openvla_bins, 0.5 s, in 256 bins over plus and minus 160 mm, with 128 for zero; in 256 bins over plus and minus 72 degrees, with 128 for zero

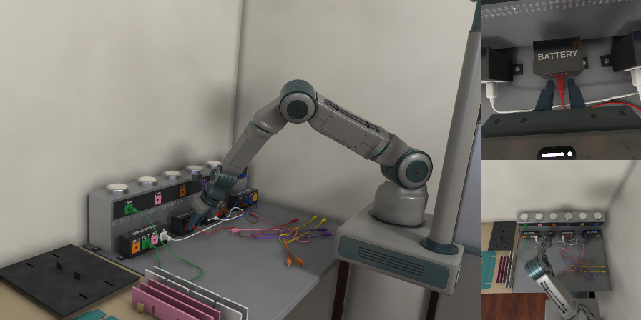R -163 223 1376, -49 75 45, 56 -13 82, 23. Camera 573, 8 -97 -22

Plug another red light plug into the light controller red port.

132 123 124 128 128 128 69
